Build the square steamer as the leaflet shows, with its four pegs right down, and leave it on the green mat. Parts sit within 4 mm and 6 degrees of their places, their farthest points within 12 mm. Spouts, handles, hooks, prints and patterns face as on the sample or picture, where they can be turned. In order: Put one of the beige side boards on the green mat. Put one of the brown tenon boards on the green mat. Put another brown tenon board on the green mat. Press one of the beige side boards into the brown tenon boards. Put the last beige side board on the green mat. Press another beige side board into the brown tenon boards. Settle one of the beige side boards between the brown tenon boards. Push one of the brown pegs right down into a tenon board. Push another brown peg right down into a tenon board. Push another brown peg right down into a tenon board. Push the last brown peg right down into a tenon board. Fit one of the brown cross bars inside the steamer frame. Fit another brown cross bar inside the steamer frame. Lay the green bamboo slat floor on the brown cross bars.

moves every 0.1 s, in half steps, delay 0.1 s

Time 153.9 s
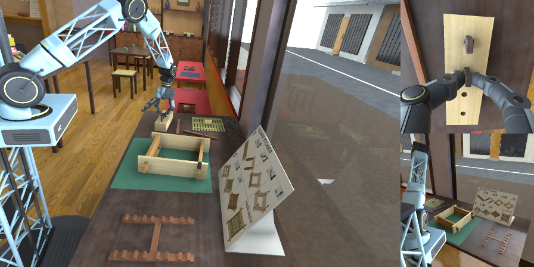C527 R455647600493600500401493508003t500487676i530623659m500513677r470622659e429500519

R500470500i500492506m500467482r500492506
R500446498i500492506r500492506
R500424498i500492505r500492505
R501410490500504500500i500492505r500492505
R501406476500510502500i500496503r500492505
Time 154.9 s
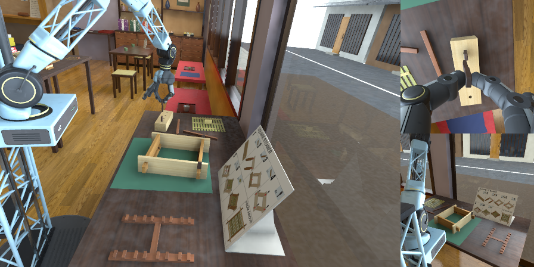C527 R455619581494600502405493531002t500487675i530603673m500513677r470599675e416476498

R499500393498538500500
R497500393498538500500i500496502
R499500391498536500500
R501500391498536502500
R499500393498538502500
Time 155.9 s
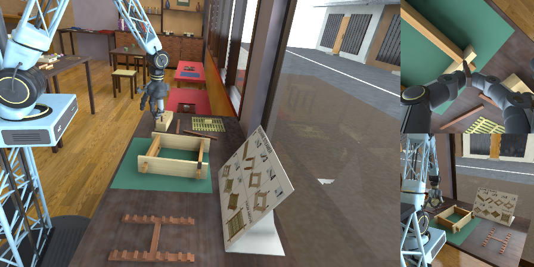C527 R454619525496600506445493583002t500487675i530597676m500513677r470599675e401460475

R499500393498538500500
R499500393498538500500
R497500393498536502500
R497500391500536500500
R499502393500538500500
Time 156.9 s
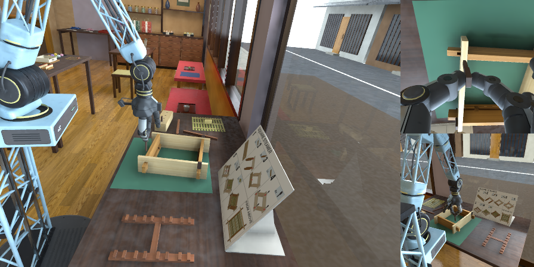C527 R453621472500600508506492600002t500487675i530597676m500513677r470599675e391455457

hold
hold
hold
hold
hold
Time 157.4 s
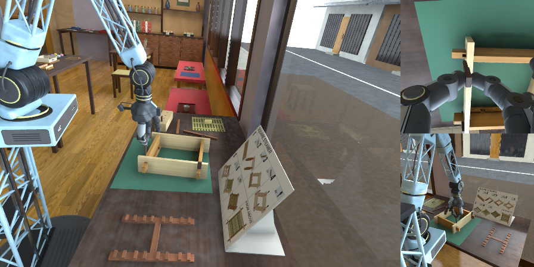C527 R453624470500600507508493599002t500487675i530597676m500513677r470599675e394456456

R498512500
R498524502498502500500
R500532502e530514514
R500532502
R498530502
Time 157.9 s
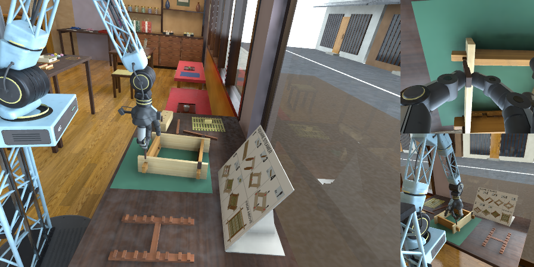C527 R453629470500600506509494599002t500487675i530597676m500513677r470599675e399458458

R500524500
R500520500
R500516500
hold
R500506500
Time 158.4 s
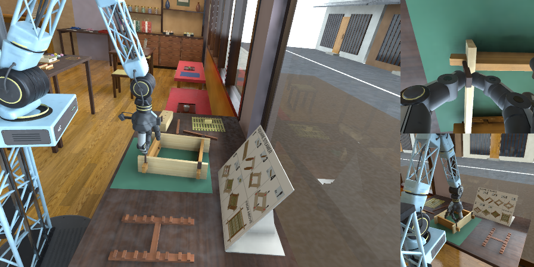C527 R453635470500600506509494599002t500488675i530597676m500513677r470599675e405461458

hold
hold
R498514500
R498522500
R500528500
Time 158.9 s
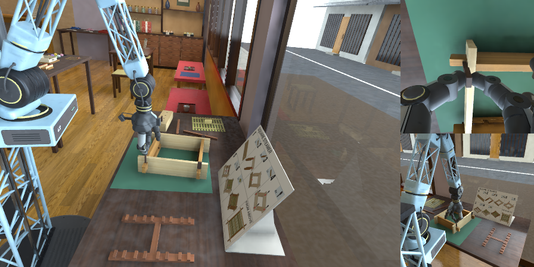C527 R453636470500600506509494599002t500488675i530597676m500513677r470599675e406461458

R500530500
R498532502
R498532502
R498524502
hold
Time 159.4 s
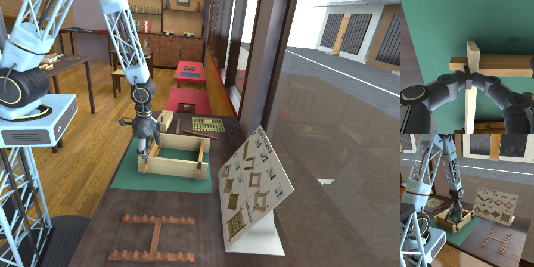C527 R453641470500600506509494599002t500488675i530597676m500513677r470599675e411464458

hold
R498506502t500516493m500475488
R498502502t500506498m500491497
R498500502t500499500m500500501
R500498502m500501500
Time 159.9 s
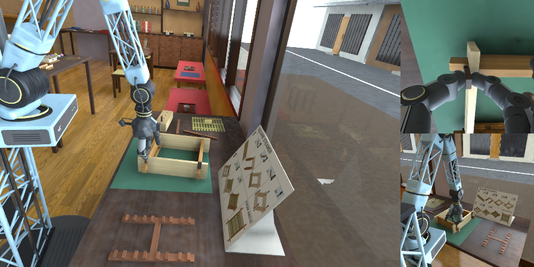C527 R453641470500600506509494599003t500487675i530597676m500513677r470599675e411464458

Rt500500499
R500496500t500500499m500500499
R500482500t500498499m500502499
R498468502t500492500i500509495m500507500r500508495
R499460508t500490500i500516490m500509500r500515491
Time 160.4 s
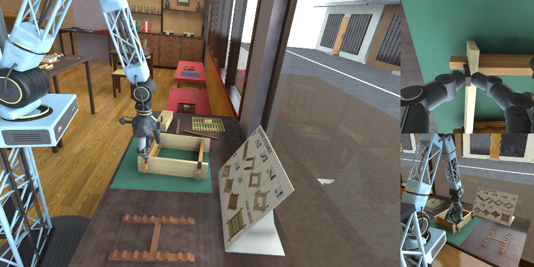C527 R453637471500600506509494599011t500483675i530598675m500517677r470600674e407462458

R502464516t500492501i500516490m500506501r500516490
R505484523t500496501i500516489m500502501r500514490
R504506526i500513491r500511491
R502520516i500510492r500508493
R501524506i500506495r500508493
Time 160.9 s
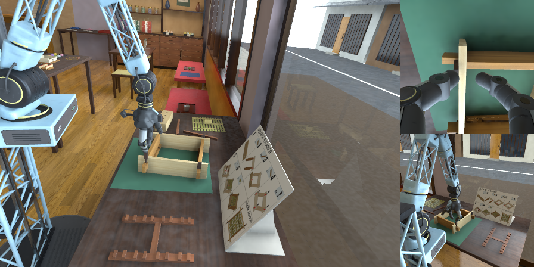C527 R454634476500600506509494599024t500476676i530620661m500522678r470619662e404460461

R498524500r500505496
R498532502r500504496
R500536502i500501499r500501499
R498534502r500501499
Rt500498502
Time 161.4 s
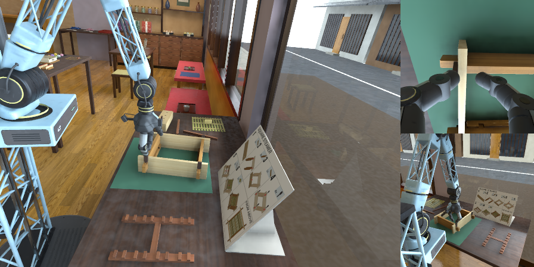C527 R454639475500600505509495599022t500477675i530624657m500522678r470624657e409463462

R499516504
hold
Rt500497503
R501512504t500496503
R501500506
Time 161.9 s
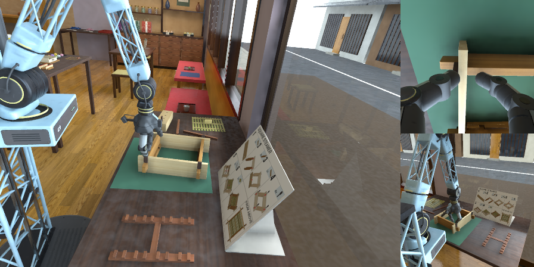C527 R453639475500600504509496599022t500477675i530625657m500522678r470625657e410464463

R501484508t500496503
R499466506
R499456508502502500500t500501500
R501460534502514500500t500502499
R501470564502526500500t500502498
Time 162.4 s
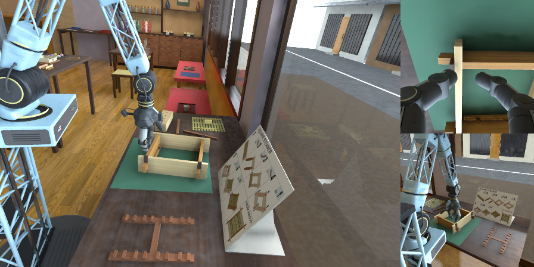C527 R454631480501600506513494599025t500474677i530625657m500522678r470625657e402459463

R500484587500534500500
R499496595500538500500t500501499e500504542
R502504597500538500500e512508531
R501504595502538500500e514510530
R500504597502540500500e513512535
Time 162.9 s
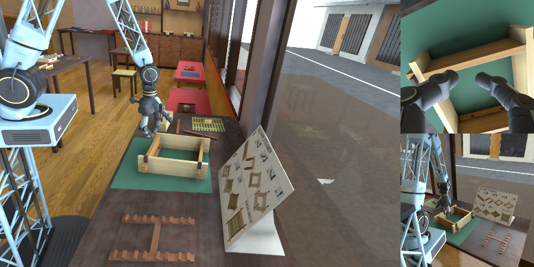C527 R454630502502600505543495590024t500475676i530625657m500522678r470625657e400460472

R500504599502540500500e513514536
R500504597502538500500e516514538
R502502597502538500500e516516538
R500502597502540500500e509516547
R499504595500540500500e500518561
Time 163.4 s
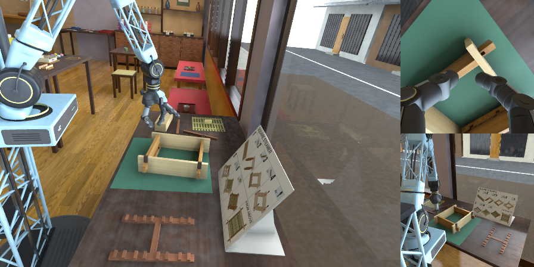C527 R454630531504600504575494566024t500475676i530625657m500522678r470625657e404464486

R500504597500540498500
R500504601502540498500
R501504605502542500500
R501504605502542500500
R501504607500542498500
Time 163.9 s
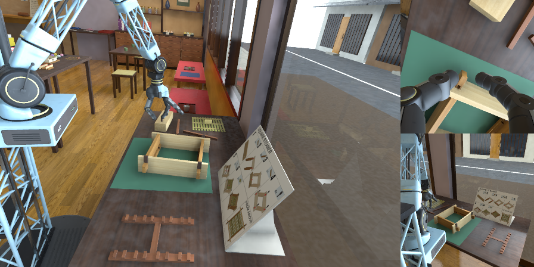C527 R454631555505600502593494536024t500475676i530625657m500522678r470625657e403469502

R499502607500542498500
R501504605502542498500
R501508595502538498500
R499512581502532500500
R499522551502520500500
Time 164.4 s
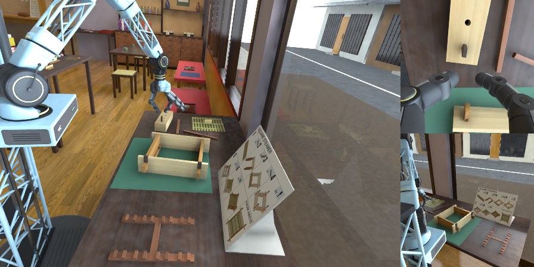C527 R454633585506600499600494496024t500475676i530625657m500522678r470625657e398480526

R503528518
R500518502
R500506500500500500500
hold
hold
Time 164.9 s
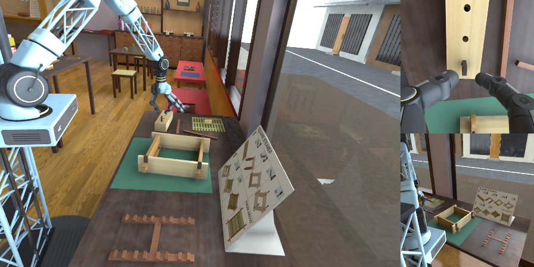C527 R454637587506600499599494492024t500475676i530625657m500522678r470625657e398483529

hold
hold
hold
R497510496
R495522495502500498500
R495532497
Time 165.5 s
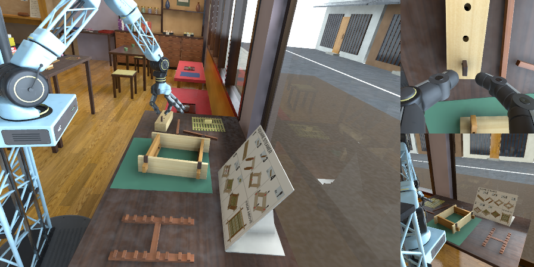C527 R454639587507600499599493492024t500475676i530625657m500522678r470625657e399483529

R496534499
R498532498
R500522498
R500510498
R500504498
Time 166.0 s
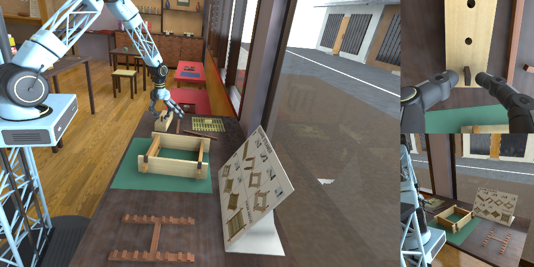C527 R453646587507600500599493492024t500475676i530625657m500522678r470625657e400487533

hold
R500500500
Rt500502500m500498500
Rt500505500m500495500
Rt500505500m500495500
Rt500505500m500495500
Rt500505500m500494500
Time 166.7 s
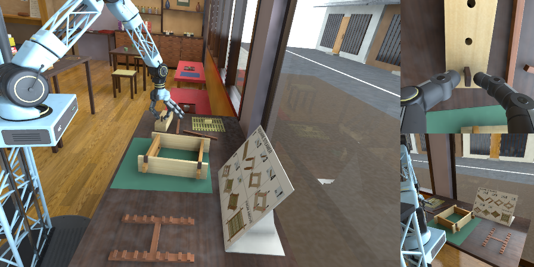C527 R453647587507600500599493492017t500478676i530625657m500519678r470625657e400487533

Rt500505500m500495500
Rt500505500m500494500
Rt500505500m500494500
Rt500504498i500499501m500493497r500499501
Rt500512494i500494505m500480490r500495504
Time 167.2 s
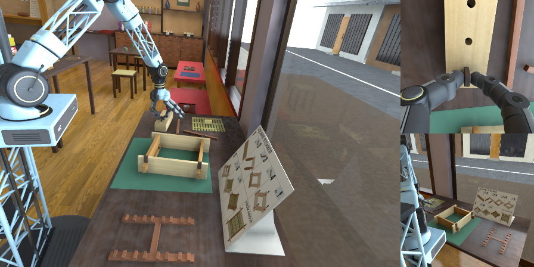C527 R453646587507600500599493492005t500484676i530625657m500513679r470625657e400487533

Rt500520490i500493506m500469482r500493506
Rt500522489i500493506m500466480r500493506
R500496500t500522489i500492506r500492506
R500482500t500522489i500492506r500492506
R500462500i500492506r500492506
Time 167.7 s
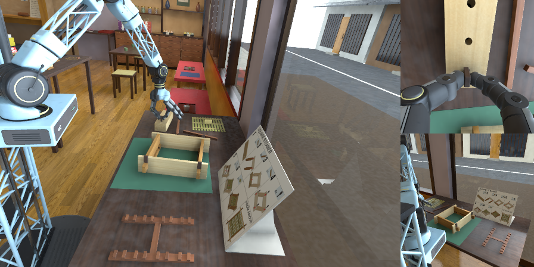C527 R453646587507600500599493492002t500486675i530617664m500511678r470617664e400487533

R500440498i500492505r500492505
R500422498i500492505r500492505
R501410492500494500500i500493504r500493504
R501408482500484500500i500493504r500493504
R502430459498466500500
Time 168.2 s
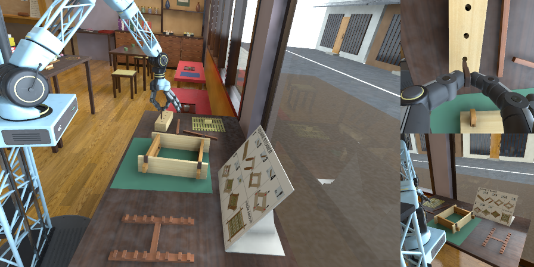C527 R453630586508600500600492494002t500486675i530605672m500511678r470605672e395478525

R504460443498450500500i500495502r500495502
R507484434498444502500
R507496432500442502500i500497501r500497501
R507500432500440500500i500496501r500496502
R507502432500442500500
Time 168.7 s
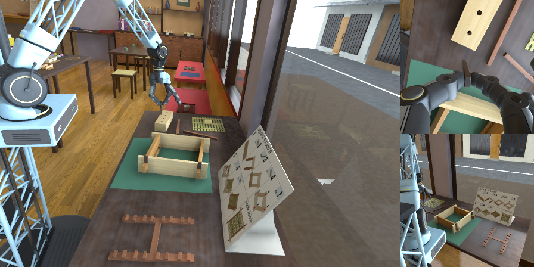C527 R454619572507600503593492537002t500486675i530598675m500511678r470598675e396468508

R507502434500442500500
R507502434498442500500
R507500434498442500500
R507500432500442500500
R507502432500442502500
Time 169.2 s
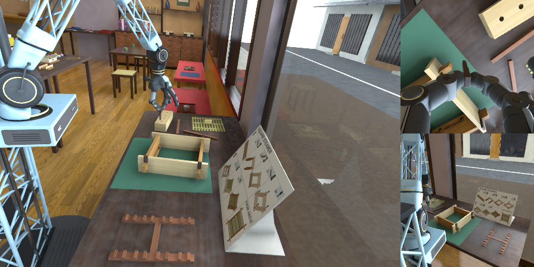C527 R456620554505600506559492580002t500486675i530594676m500511678r470594677e401464492

R507502434500442502500
R506504443498448500500
R503508451498456500500
R502518471500472500500
R502526486500488500500
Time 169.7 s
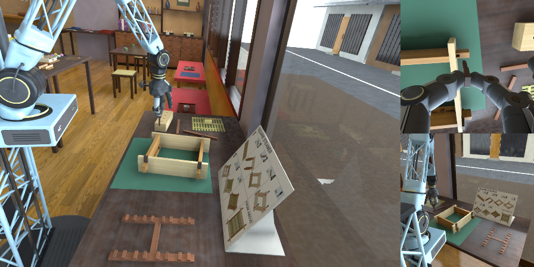C527 R458621537501600508510492599002t500486675i530594676m500511678r470594677e407464477

R501520496
hold
hold
hold
R502510500500502502500
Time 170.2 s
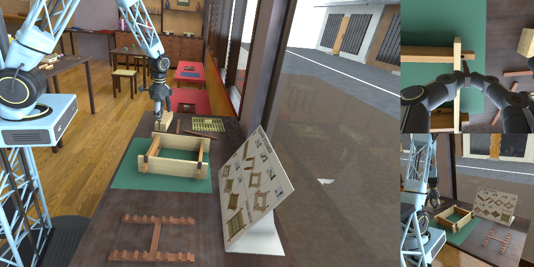C527 R458624536501600508508492599002t500486675i530594676m500511678r470594677e409465477

R504522499
R506530497500500502500
R502532498
R500530498
R500522498
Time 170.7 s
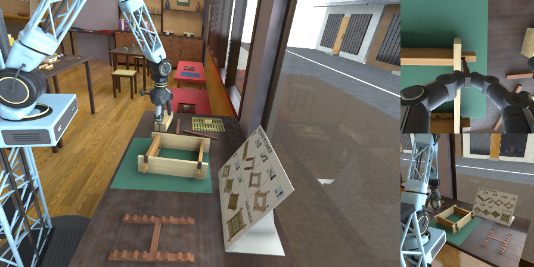C527 R458631536499600508508492599002t500486675i530594676m500511678r470594677e415469480

R500518500
R498516500
hold
hold
hold
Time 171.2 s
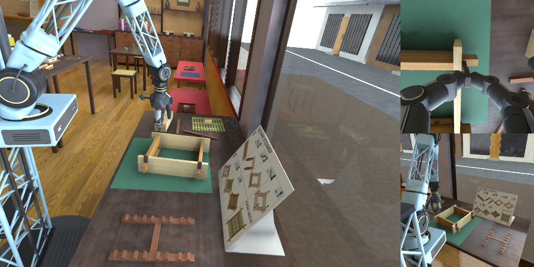C527 R458635536499600508508492599002t500486675i530594676m500511678r470594677e416470481

R500512500
R500520500
R500526498
R500530498
R500532498
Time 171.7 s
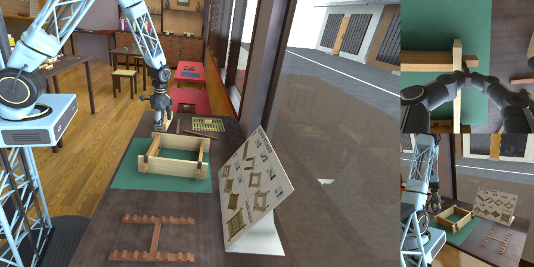C527 R458637535500600508508492599002t500486675i530594676m500511677r470594677e419472482

R500528498
R500520500
hold
hold
hold
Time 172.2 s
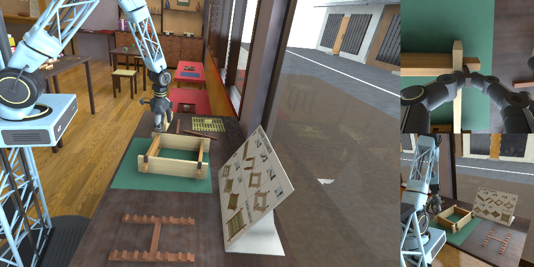C527 R459641535500600508508492599002t500486675i530594676m500511678r470594677e420473483

R498506498t500511496m500481492
R498502498t500499500m500499500
R498500500m500500501
R500500500m500500499
R500500500t500500499m500500499
R500496500t500499500i500502499m500501499r500502499
R500480500t500495500i500506498m500505499r500506497
R500464498t500490501i500518491m500509500r500517491
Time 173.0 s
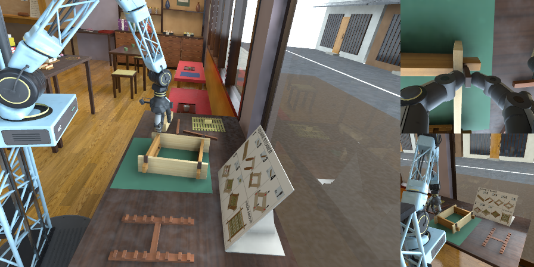C527 R458640535499600508508492599008t500484675i530595676m500514678r470595676e419472482

R499464482i500518490r500517490
R497476468t500495501i500516490m500505501r500516490
R498498472i500514489m500501500r500514489
R500516484i500511491r500512491
R499528494r500508493
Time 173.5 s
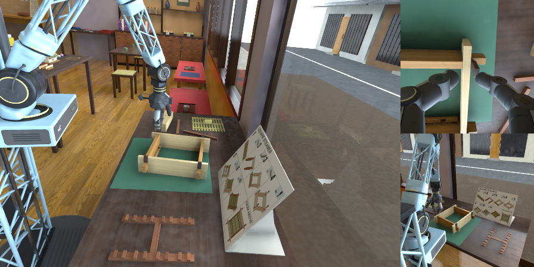C527 R458635530500600508508492599024t500475676i530619662m500522678r470618662e416469478

R499530496i500504497
R497534496m500503502r500501499
R500534498m500502503r500505496
R500526498m500503503r500505496
hold
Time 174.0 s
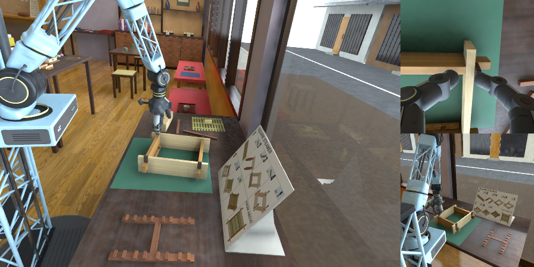C527 R458640530499600509508491599022t500475676i530625657m500520676r470624658e419472479

R499514496m500504504
hold
R499512496m500504505
R499498492
R499482490m500504504
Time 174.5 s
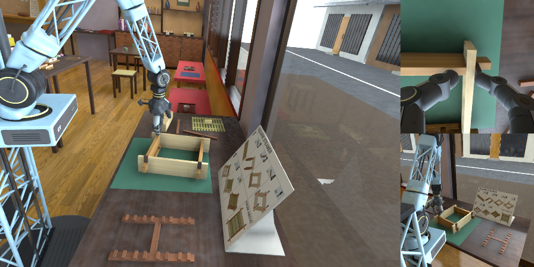C527 R458640530500600509508491599023t500475676i530624657m500521677r470623658e419472478

R499468494m500503502
R500456498m500499499
R500456500m500497498
R500464500
R500480500m500499498
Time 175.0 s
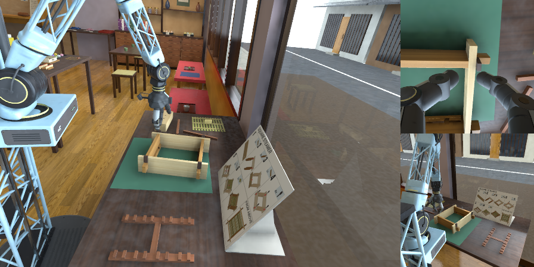C527 R458631528500600508508492599025t500475676i530624657m500523680r470623658e413467475

R500494500
hold
hold
hold
Rt500491504i500496504m500510504r500497503
Rt500471507i500485511m500526505r500489508
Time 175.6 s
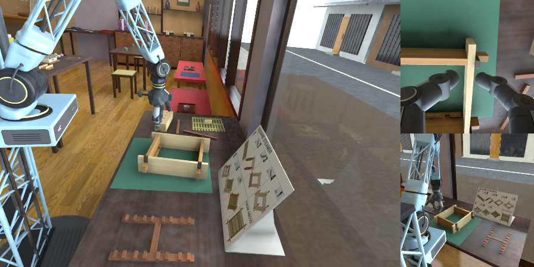C527 R458628528499600508508492599024t500475676i530624657m500522678r470623658e411466474

Rt500446503i500474517m500549504r500477515
Rt500444498i500472517m500549500r500473516
Rt500455493i500480511m500539496r500481509
Rt500476494i500489505m500525494
Rt500488496
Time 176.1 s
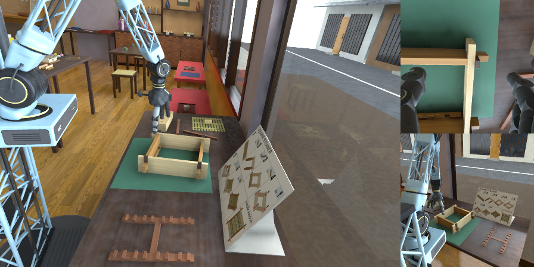C527 R458629528499600508508492599143t500415679i530594677m500581681r470590680e411466474

hold
Rt500499499i500498500m500500499r500499499
R507500507500502500500t500504499i500495500m500495500r500495500
R516500516t500508500i500492500m500492500r500492500
R523502523500504498500t500510500i500490500m500490500r500490500
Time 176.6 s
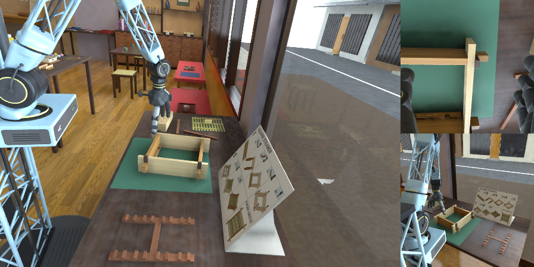C527 R458628529499600508509492599152t500410676i530588678m500588678r470588678e412466475

R524504527501504494500t500510500i500490500m500490500r500490500
R529502532503504492500t500509500i500489500m500490500r500490500
R533502536507506489500t500507499i500489499m500490499r500490499
R540504541508508485500t500506499i500489499m500489499r500489499
R540504543510506482500t500506499i500489500m500489500r500489500
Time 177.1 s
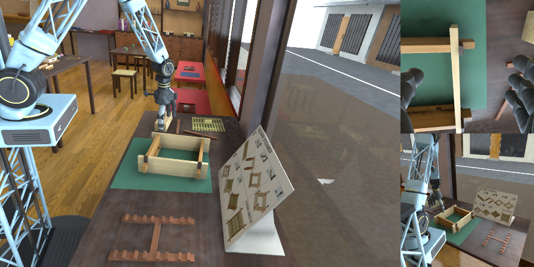C527 R467629538507599511513489598122t500424676i530569678m500570678r470570678e414469481

R541504545510506482500t500507499i500490500m500490500r500489500
R543504544510508484500t500508499i500489500m500489500r500489500
R543504546509508489500t500509500i500489500m500489500r500489500
R545504546505506493500t500510500i500488500m500488500r500489500
R547504546500506498500t500510500i500488500m500488500r500488500
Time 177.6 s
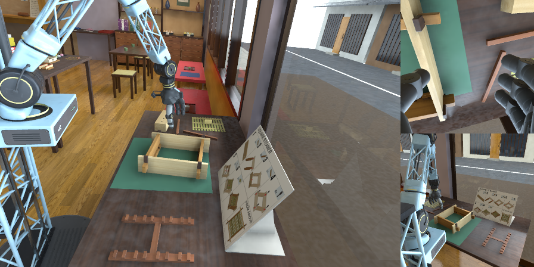C527 R479630550519597517518479596096t500435676i530554678m500554678r470554678e416472490

R545502546497506505500t500510500i500488500m500488500r500488500
R545502548493508511500t500510500i500488500m500488500r500488500
R549504546490508514500t500510500i500488500m500488500r500488500
R547506548488508516500t500511500i500488500m500488500r500488500
R545510548488506518500t500511500i500488500m500488500r500488500
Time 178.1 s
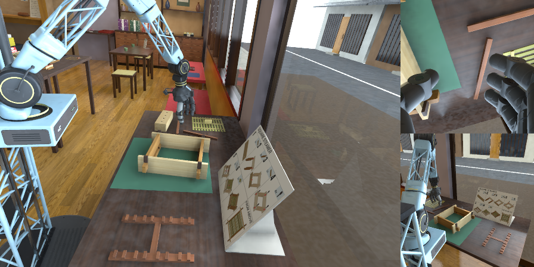C527 R492631563512599510526487596064t500448676i530536678m500536678r470536678e426484499

R542518542490506516500t500512500i500490500m500490500r500490500
R540528537490506512500t500512500i500496500m500495500r500495500
R533536534493506507500t500512500i500497500m500497500r500496500
R527542531497504505500t500512500r500498500
R517546518498502502500t500504500i500500501r500499500
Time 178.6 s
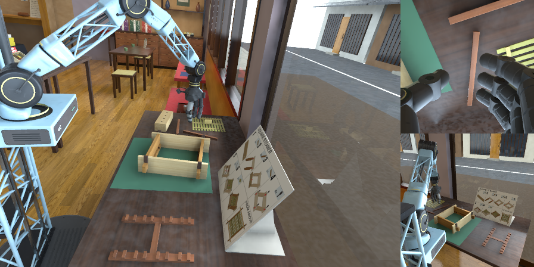C527 R502638574500600500532500595037t500465676i530525678m500525678r470525678e437501509

R509546509t500505498i500496499m500496499r500496499
R504540501t500501500i500499500m500499500r500499500
R502534500t500504500r500500501
R500528500r500502501
R500522500t500504500m500501500r500501500
